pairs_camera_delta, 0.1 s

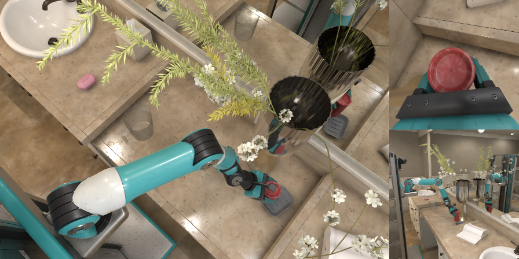R 285 235 1137, 79 42 45, -25 89 -38, 65. Camera 1269, 0 -39 -92

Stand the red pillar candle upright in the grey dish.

position x=+11 y=+3 z=-1 rotation rx=+0.0 ry=-0.3 rz=-0.7 grip=-6
